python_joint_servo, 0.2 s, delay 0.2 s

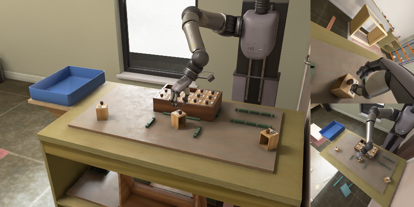R joints 116 29 42 78 -99 -59 91, 634 -216 123, -1 0 -100, 76 -65 0, 21, tips 13 23 104, 20 56 105, 5 56 106, -8 34 55. Torso joints 766. Base. Camera 1714 164 721, -81 -37 -46, -40 92 -3
arm.servo_j([2.026, 0.515, 0.734, 1.354, -1.728, -1.032, 1.591])
arm.gripper.move(0.021)
arm.move_thumb(0.013, 0.023, 0.104)
arm.move_index(0.020, 0.056, 0.105)
arm.move_middle(0.005, 0.056, 0.106)
arm.move_ring(-0.008, 0.034, 0.055)
torso.move(0.766)
base.move(0.000, 0.000, 0.000)

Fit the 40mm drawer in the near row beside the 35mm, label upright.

arm.servo_j([2.016, 0.512, 0.733, 1.346, -1.736, -1.015, 1.592])
arm.gripper.move(0.022)
arm.move_thumb(0.013, 0.022, 0.104)
arm.move_ring(-0.008, 0.034, 0.054)
